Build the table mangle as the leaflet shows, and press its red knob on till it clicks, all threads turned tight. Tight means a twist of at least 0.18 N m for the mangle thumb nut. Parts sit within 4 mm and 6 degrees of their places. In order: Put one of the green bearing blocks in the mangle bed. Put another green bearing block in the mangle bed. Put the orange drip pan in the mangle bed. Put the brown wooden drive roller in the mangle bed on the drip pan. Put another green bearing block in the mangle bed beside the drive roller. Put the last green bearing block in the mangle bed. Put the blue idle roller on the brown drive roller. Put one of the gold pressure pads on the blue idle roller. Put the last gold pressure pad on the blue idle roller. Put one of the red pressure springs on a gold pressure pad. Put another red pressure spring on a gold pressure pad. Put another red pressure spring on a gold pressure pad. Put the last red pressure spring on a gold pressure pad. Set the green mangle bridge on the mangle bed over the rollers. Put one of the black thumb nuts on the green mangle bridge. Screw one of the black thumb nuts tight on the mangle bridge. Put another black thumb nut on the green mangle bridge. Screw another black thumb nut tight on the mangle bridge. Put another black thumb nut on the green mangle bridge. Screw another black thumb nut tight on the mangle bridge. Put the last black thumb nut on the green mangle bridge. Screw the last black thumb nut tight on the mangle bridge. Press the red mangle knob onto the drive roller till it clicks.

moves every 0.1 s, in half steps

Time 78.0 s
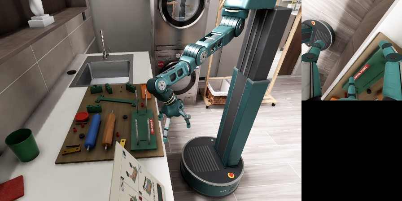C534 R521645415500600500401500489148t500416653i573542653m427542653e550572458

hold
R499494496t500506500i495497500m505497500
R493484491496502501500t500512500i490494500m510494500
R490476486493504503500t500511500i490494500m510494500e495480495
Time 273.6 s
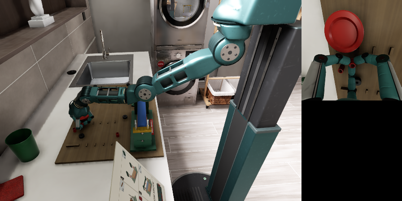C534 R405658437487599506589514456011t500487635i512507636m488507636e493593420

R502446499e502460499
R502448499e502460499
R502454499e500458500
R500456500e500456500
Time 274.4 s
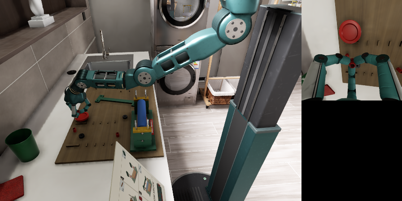C534 R405638437488599506589514456011t500487635i512507636m488507636e493575420

R500468500e498456501
R500482500e498466501
hold
hold
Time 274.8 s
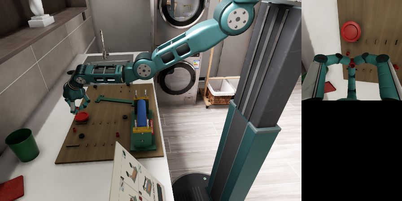C534 R405634437488599506589514456011t500487635i512507636m488507636e493569420

R504492513502504499500
R513482527502506499500
R527474542501510497500
R539470552501514497500
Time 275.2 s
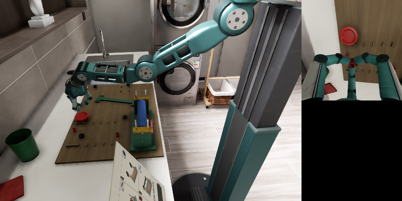C534 R408631442489599507587514452011t500487635i512507636m488507636e495573422

R557466561503518497500
R576466567503522495500
R594466565500524494500
R607470561498524494500
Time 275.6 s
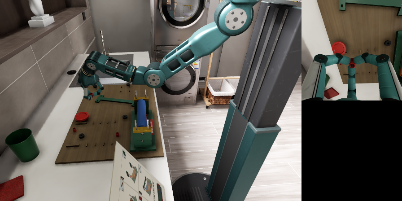C534 R423623456492599510579512439011t500487635i512507636m488507636e504583427

R616474549496522495500
R621476539496520495500
R623478528496520493500
R625480519496520493500
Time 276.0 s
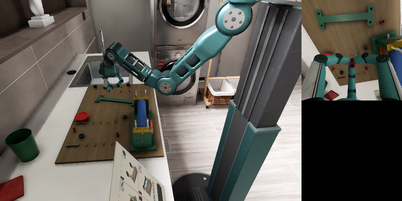C534 R448618464496600508569508428011t500487635i512507636m488507636e518594430

R625480508494518496500
R626482499494516496500
R620484493494516496500
R606484488492514496500t500503499m508495494
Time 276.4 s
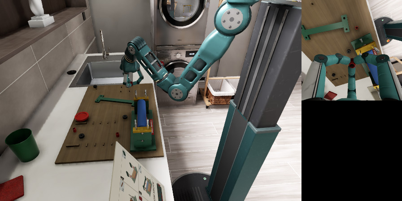C534 R475614465498600504559505420011t500487635i512507636m488507636e531602429

R586486486492510496500
R567490486494506496500
R543500490497504497500
R521508495
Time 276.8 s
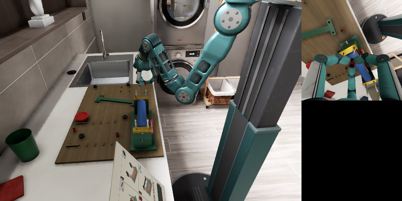C534 R490612462499600500555501416011t500487636i512507636m488507636e538605428

R508506497499502498500
R502502499
hold
hold
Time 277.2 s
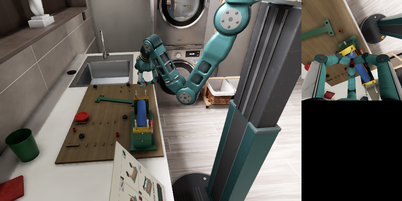C534 R491613461500600500554500416011t500487636i512507636m488507636e539605427

R498516501
R496530501
R498530501
R498520501
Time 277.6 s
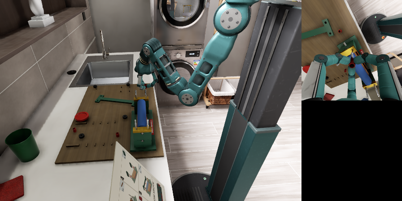C534 R490618462500600500554500416011t500487636i512507636m488507636e542606426

R500514500
R500512500
R500518500
R500526500
